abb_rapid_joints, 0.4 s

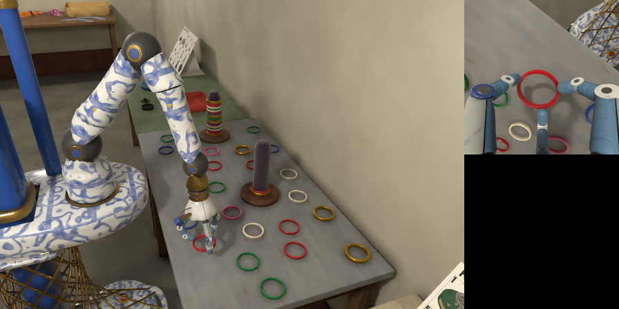R joints 16 31 -17 131 0 13 -125, 357 -218 50, 2 -18 -98, -8 98 -18, 62, tips 0 -48 149, 29 19 133, -29 19 133. Torso joints 557. Base. Camera 168 -989 837, 29 80 -52, 95 -33 2
MoveAbsJ [15.5,31.0,-16.8,131.1,0.4,12.9,-124.7], vmax, fine, tool0;
g_MoveTo 61.7;
Set_thumb [0.0,-47.7,149.2];
Set_index [29.4,18.5,133.5];
Set_middle [-28.6,18.5,132.9];
Set_torso [556.9];
Set_base [0.0,0.0,0.0];

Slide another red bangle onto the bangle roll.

MoveAbsJ [0.9,23.4,-22.6,124.0,0.5,29.6,-116.6], vmax, fine, tool0;
g_MoveTo 46.7;
Set_thumb [0.0,-40.2,148.8];
Set_index [25.4,14.5,131.5];
Set_middle [-26.0,16.5,131.7];
Set_base [0.0,-0.1,0.0];
